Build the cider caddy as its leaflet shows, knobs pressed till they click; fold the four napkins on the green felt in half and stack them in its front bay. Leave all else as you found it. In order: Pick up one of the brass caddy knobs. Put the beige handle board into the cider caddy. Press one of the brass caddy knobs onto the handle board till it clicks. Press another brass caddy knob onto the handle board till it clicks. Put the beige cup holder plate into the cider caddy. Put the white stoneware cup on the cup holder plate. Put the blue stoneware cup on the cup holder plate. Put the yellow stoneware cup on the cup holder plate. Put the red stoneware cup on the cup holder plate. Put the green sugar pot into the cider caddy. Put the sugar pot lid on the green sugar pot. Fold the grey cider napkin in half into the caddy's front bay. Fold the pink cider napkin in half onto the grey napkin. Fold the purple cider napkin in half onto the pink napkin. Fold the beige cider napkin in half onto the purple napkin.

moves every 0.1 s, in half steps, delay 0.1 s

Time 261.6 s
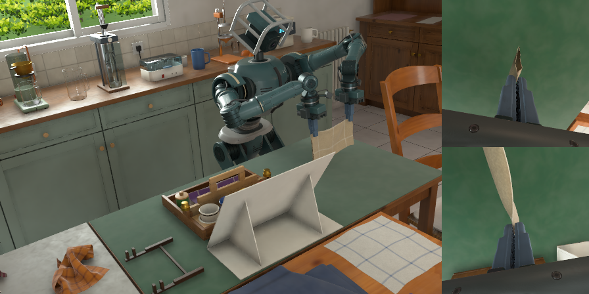C524 R574682658510599497562492422002e498651648 L615682690501600490562492422002e641621766

R450492501500496500500 L447492506
R462494500500496500500 L459494506498498499500
R475496501498498499500 L471496503
R484498501 L484498501500498500500
L494498499
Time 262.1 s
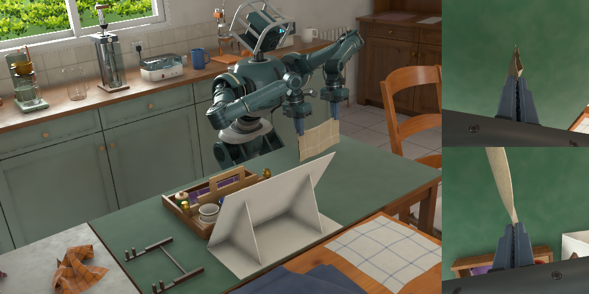C524 R562681658511599496565490424002e486651649 L602680691502599489564490424002e637617764

R498500499 L498500499
hold
hold
hold
hold
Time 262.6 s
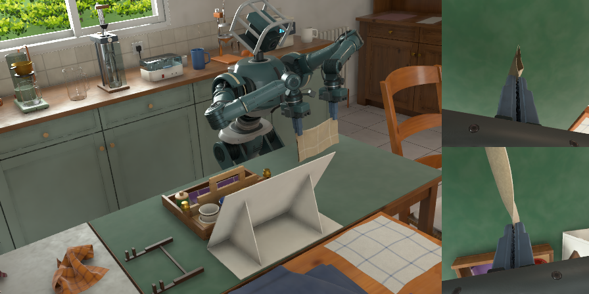C524 R561681658511599496565490424002e485651649 L601680691502599489565490424002e637617763

B499499500
B498496499
B497491498
B495487497
B493483496
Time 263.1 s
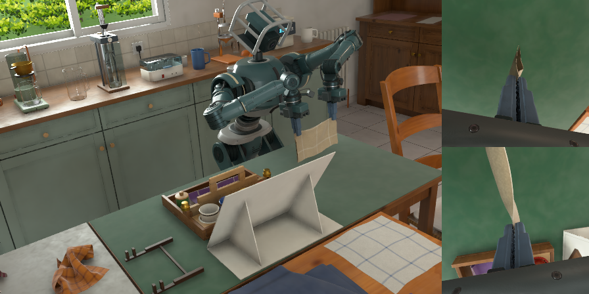C524 R559681658511599496564490424002e483651648 L600680691502599489564490424002e635617762

B492479495
B491475495
B489472494
B488469493
L499498502498500499500 B487467493
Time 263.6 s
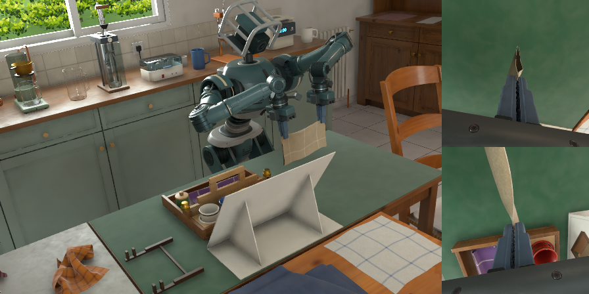C524 R545681653511599496563490423002e469651645 L586680685502599489563490423002e622617756

B486465492
B486464492
B486463492
B485463492
B485463491
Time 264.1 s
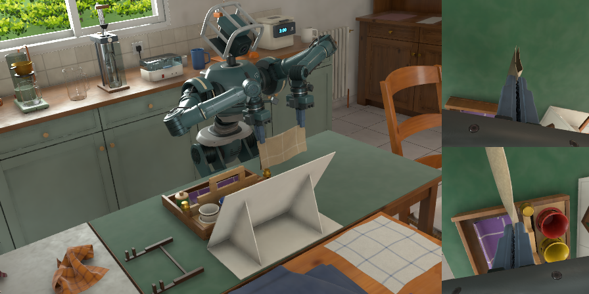C524 R519681645511599496560490421002e440651639 L561680676502599488560490421002e598616745

B485463492
B486464492
B487466492
B488469493
B489471494
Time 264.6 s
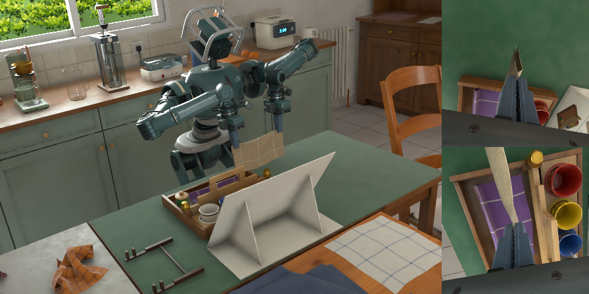C524 R495681639511599495558490419002e417651635 L538680668501599488558490419002e578616736

B490473494
B491477495
B492481496
B494485497
B496488497
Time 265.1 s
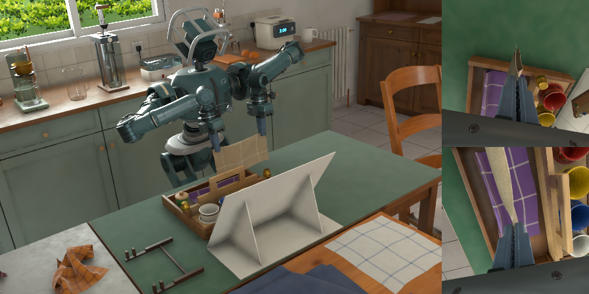C524 R480681635511599495556490418002e404651633 L524680664501599488556490418002e566616732

B497493498
hold
hold
hold
hold
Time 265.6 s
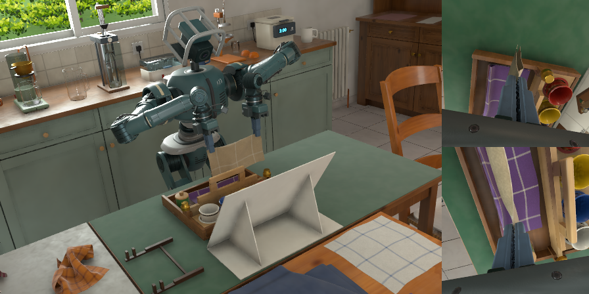C524 R477681634511599495556490418002e400651633 L520680663501599488556490418002e563616731

hold
hold
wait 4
R497502494498500499500 L497500494498500499500
R491502486496500498500 L493502487496500498500
R485504477494500495500 L486506475494500495500
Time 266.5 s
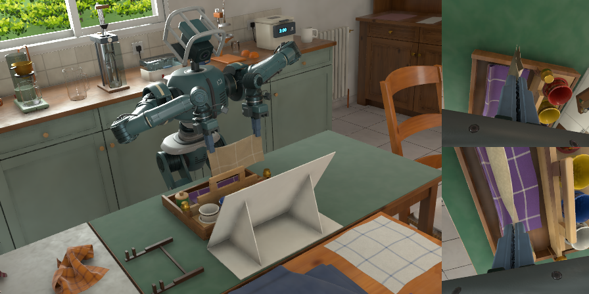C524 R476681634511599495556489418002e399652633 L520680662501599488556489418002e562616730

R480506465492500494500 L480508465492500494500
R475508458489500494500 L475508458490500493500
R472508454488500494500 L475508453488500494500
R472508454487500491500 L475508453486502493500
R474508455487502491500 L475508453487500491500
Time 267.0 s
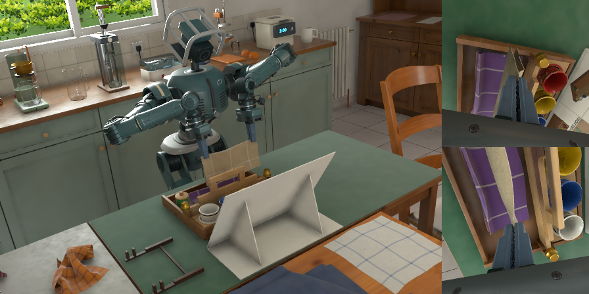C524 R470683623517598486555479419002e388654636 L513682651507597479555479419002e554617722

R481510459488502492500 L481510459488500492500
R492514464490500493500 L492512464490500493500
R501516471491500495500 L504516471491500495500
R508518475493500496500 L510518476493500496500
R514518478493500496500 L514518478493500496500
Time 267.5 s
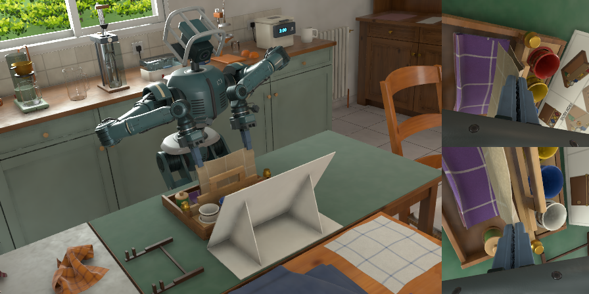C524 R467686614523595477553468421002e383656638 L510685642513595470553468421002e549618717

R516518479493500496500 L516520479494500495500
R512518481494500495500 L515518481494500495500
R511518483496500495500 L511518483495500497500
R506516488496500498500 L507516490496500498500
R505516496 L505514496
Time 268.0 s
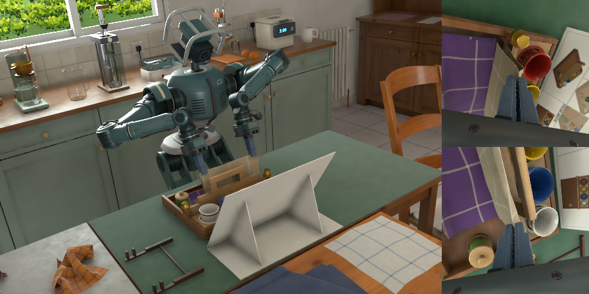C524 R470691608526592472551462423002e384658638 L514690637516592465552462423002e548621715

R501514498498500499500 L501514498e495500497
R499514502 L500516500
R496516503 L498516504
R495518504 L496518507
R493518510 L493518510
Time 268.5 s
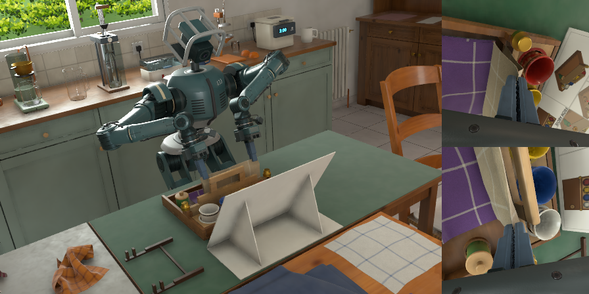C524 R470695608527592471551461424002e383659638 L514695636517592465552461424002e548622714

R491518513 L491518513
R490516515 L490516515
R488516519 L489516517
R487518520 L487516520498500499500
R487518520498500499500 L484518521
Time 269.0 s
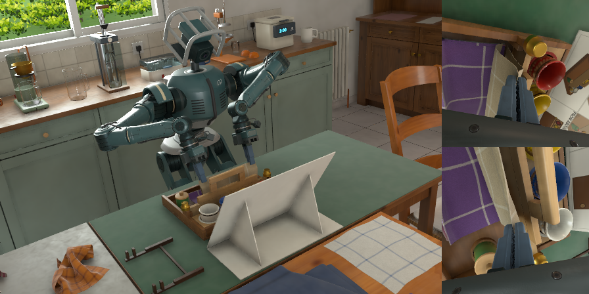C524 R468700612527592471551461424002e380661640 L512700640517592465552461424002e548622714

R485518519 L485518519496500498500
R484520521496500498500 L484520521
R484520521 L486520522497500496500
R486522522497500496500 L487520520497500496500
R487522520497500496500 L485520519496500498500
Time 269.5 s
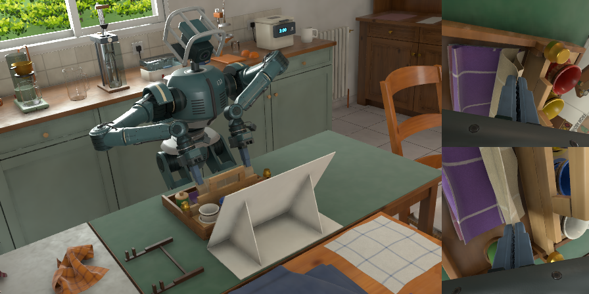C524 R464706618528591469551458425002e373662644 L508705646519591462551458425002e546622713

R487522520496500498500 L485522519496500498500
R486522518 L488522519496500498500
R486522518496500498500 L488522519496500498500
R489522517 L488522519
R489522517496500498500 L489522517498500499500e486498493
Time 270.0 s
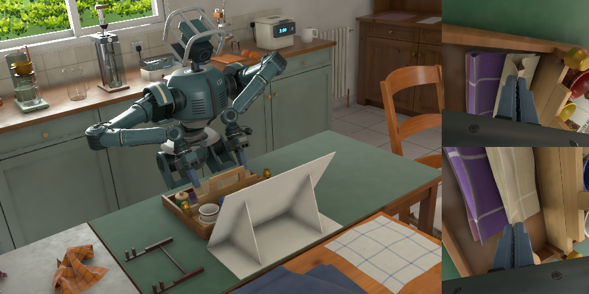C524 R460712623530589466550455426002e368662648 L504711651520589459550455426002e544622712

R490522515 L490524515497500496500e485502490
R490524515498498499500 L489522512e488506489
R491522513498500499500 L491522513498500499500
R491518513499500497500 L491518513
R491516513 L491516513498500499500
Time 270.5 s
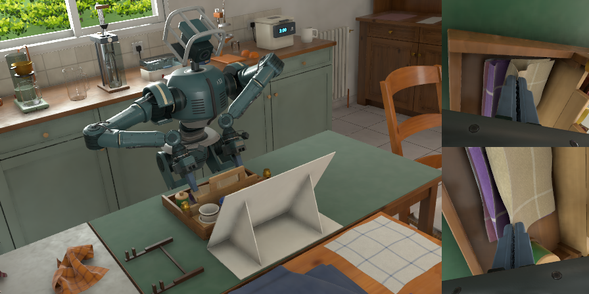C524 R458718627531588464549453427002e365662651 L501717655521588458549453427002e541624709

R492514512498500499500 L492514512
R492510512 L492510512
R493508510 L493508510
R495506506 L495506506
R498504504 L498504504
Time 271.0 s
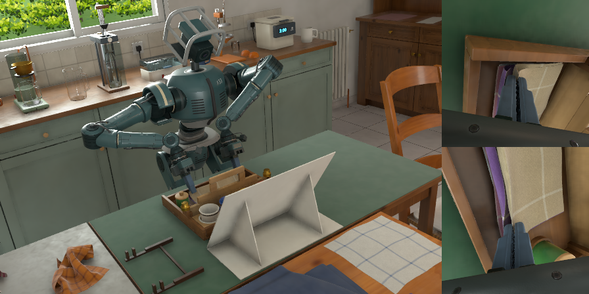C524 R456721630532588464549452427002e363662652 L499720658522588457549452427002e540625708

R499502502
L499500502
hold
hold
hold
R500500500500500500510 L500500500500500500510
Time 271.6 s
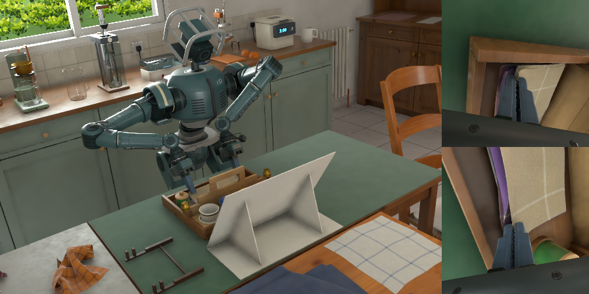C524 R455721631532588464549452427002e363662652 L499721659522588457549452427002e540625708

R500500500500500500507 L500500500500500500507
hold
hold
R500500500500500500510 L500500500500500500510
hold
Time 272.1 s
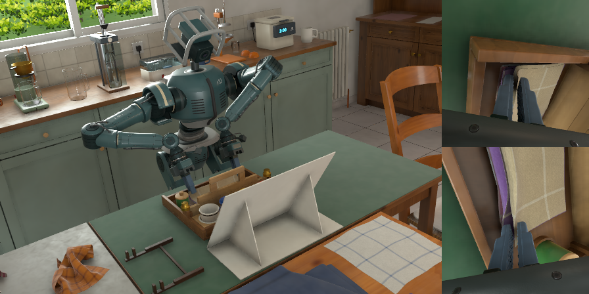C524 R455721631532588464549452427008e363662652 L499721659522588457549452427008e540625708

hold
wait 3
R499498502 L500498500
R498492504502500501500 L498492504
R497484505 L497484505502500501500
R495482506501500503500 L496482507504500502500
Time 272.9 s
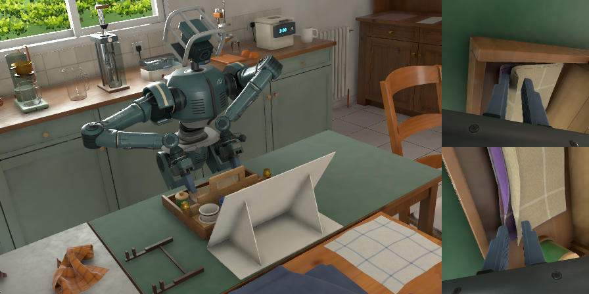C524 R455720631532588464549453427018e363662652 L499720659522588457549452427018e540625708

R495482506503500504500 L495482506504500502500
R496480507504500502500 L495482506503500504500
R495480509504500502503 L496480507503500504503
R495476506507500504500 L495474509507500504500
R494470503510500507511 L496470507511500506509
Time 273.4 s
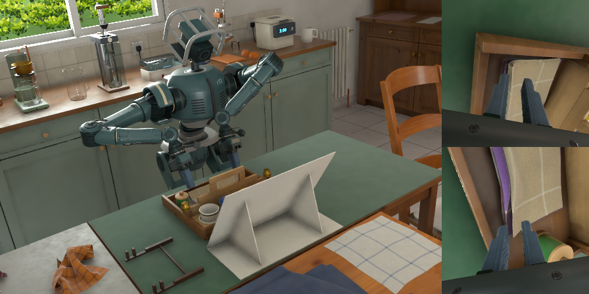C524 R454715633530589466550455426018e362660653 L498715661519589460550456426019e542622710

R494460503517500511500 L501462507515500510500
R494454503520500513504 L503456508519500515505
R495460502519500512500 L501460507519500512500
R496472500513500509500 L500472504513500509500
R497486501506500505500 L501486503507500504500e505496507
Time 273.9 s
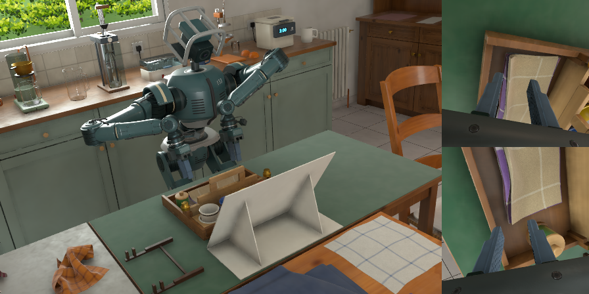C524 R452705634521596480554472420033e365659650 L497705663511596473553471421033e548619715

R500494500e504494497 L501496503504500502500e498494504
Le497498501
hold
hold
R502506496502500501494 L501504494500500500494
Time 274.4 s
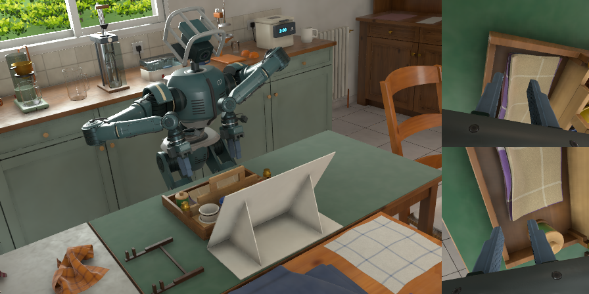C524 R452703634519597483554475420033e367658649 L497703664509597476554475420033e549619716

R505512494502500501483 L503510490500500500482
R510520489502500501500 L505518487502500501500
R514522487502500501488 L508522484502500501488
R516524486502500501500 L509524482502500501500
R514524487502500501493 L507526481504500502493
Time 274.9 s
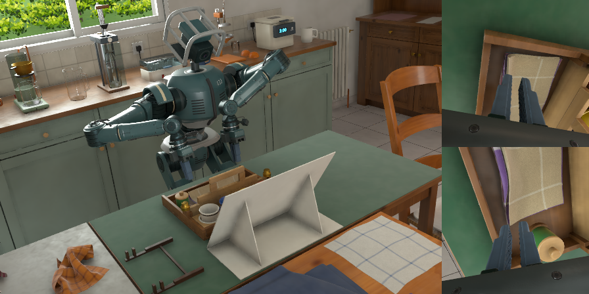C524 R454707632518597484554477419007e369659647 L498706661508597477554476419006e549621715

R511524488502500501500 L506526485
R509524491502500501500 L506526489501500503500
R505524494502500501500 L506524492501500503500
R503524495502500501500 L505524494502500501500
R503524495502500501500 L502522496502500501500
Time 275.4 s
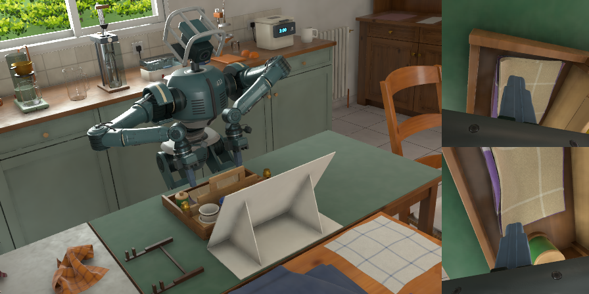C524 R456713629517598486555479419000e372662645 L500713657507598479555479419000e549627712

R501522498 L500520500
R499518502 L499518502
R495516504 L497516505
R495514506 L495514506
R496512507 L495512506
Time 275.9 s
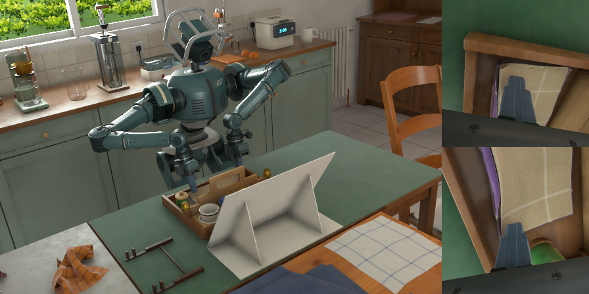C524 R456719629516598487555480419000e372664645 L500719657506598480555480419000e549631710

R495510509 L494510508
R494508508 L494510508
R494508508 L494508508
R496508507 L496506507
R497506505 L497504505
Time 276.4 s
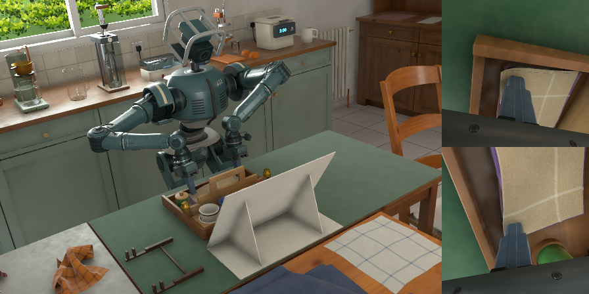C524 R455722631517598487555480419000e371664646 L499721659506598480555480419000e548631710

R498502504 L498504504
R498498504 L499500502
R499494502 L499494502
R498486499 L499486502
R497480501 L499478502
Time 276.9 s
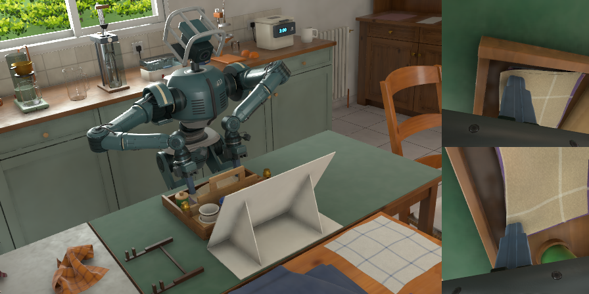C524 R454721632517598487555480419000e370664647 L498721660506598480555480419000e548630710

R498476504 L499474502
R498472504500500500511 L498474504500500500511
R496466503 L497468505
R494460503502500501525 L499458506500500500526
R493452505 L499452511e502468517
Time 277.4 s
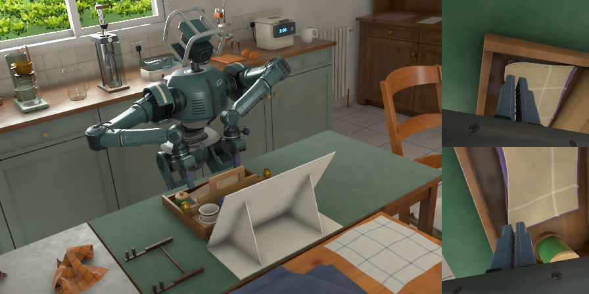C524 R453714633516598487555480419014e369661647 L498713661506598480555480419013e549626713

R492452507500500500515 L499452511500500500516
R491460504 L497460510
R494472503 L498472508
R496486503 L499486502
R499496502 L500496500
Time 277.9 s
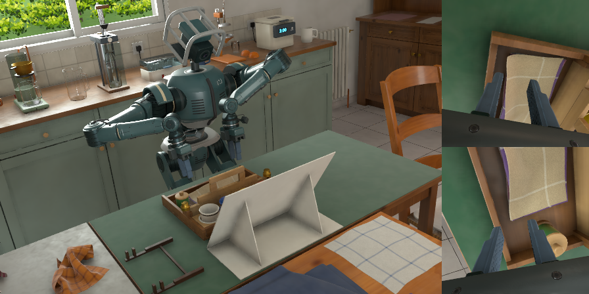C524 R451703634517598487555480419033e368659648 L497703664506598480555480419033e550620716

hold
hold
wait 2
R503500499
hold
hold
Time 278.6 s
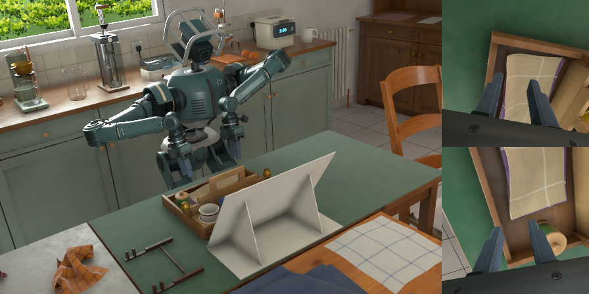C524 R452703634516598487555480419033e368659648 L497703664506598480555480419033e550620716

hold
R494496499500500500503 L504498505500500500503
R488492498500500500509 L508492511502500501509
R478486495501500503500 L512484520
R465478493501500503510 L517478527502500501510
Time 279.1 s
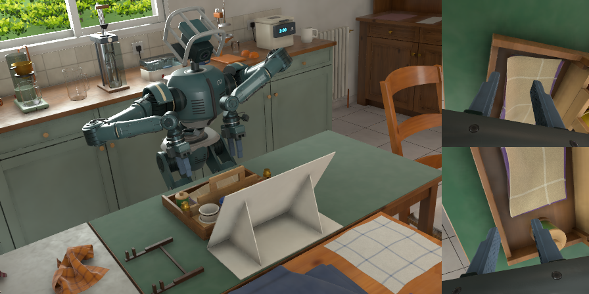C524 R450702634516598487555480419042e367658648 L498702665506598481555481419042e551620717

R455472490502500501500 L525472535502500501500
R450468492504500502511 L528470542504500502510
R448468491 L529468544
R446468490504500502510 L531468545504500502511
R446466488 L531466545504500502500
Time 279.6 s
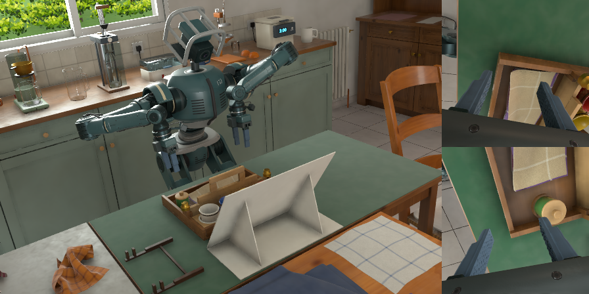C524 R436693631515598490555483418071e357654658 L507693677504598483555483418070e561615730

R447466488503500504511 L530468542504500502511e529484553
R448468491503500504500 L529468544504500502500
R446468490504500502511 L529468544504500502510
R446466490504500502500 L529468544504500502500
R446466490503500504510 L529468544504500502511
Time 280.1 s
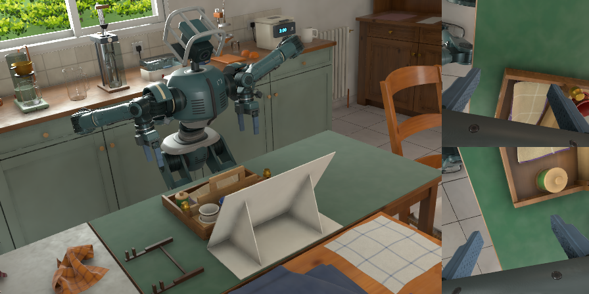C524 R422685629513599492555486418091e352652665 L514685688502599485555486418091e568613742

R448468491 L530466542504500502500
R449468489502500501508 L530468542504500502508
R454472489504502502500 L525472538
R461476493e495504506 L522478532
R473484495e498506504 L516484522502500501500
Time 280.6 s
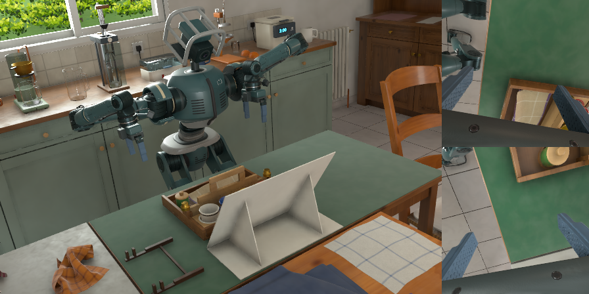C524 R409676626511599495555489417108e348651671 L522676699501599487555489418107e574614758

R484490496 L509490514
R492496498 L504496505503500499500
R498498499502500501500
R500500500
L500500500
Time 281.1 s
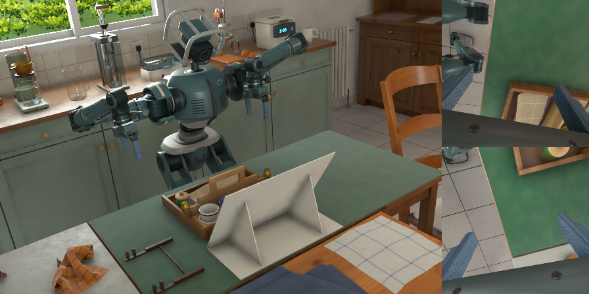C524 R406674626511599496555490417108e348652672 L523674701501599489555490417107e576614762

hold
hold
hold
hold
hold
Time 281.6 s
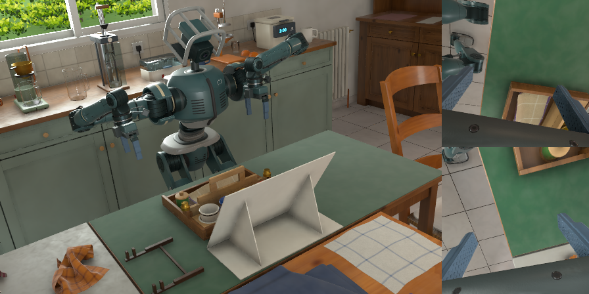C524 R406674626511599495555490417108e348652672 L523674701501599489555490417107e576614762

hold
hold
hold
hold
hold
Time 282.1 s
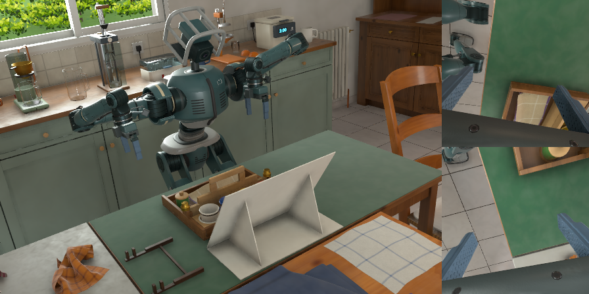C524 R406674626511599495555490417108e348652672 L523674701501599489555490417107e576614762

done
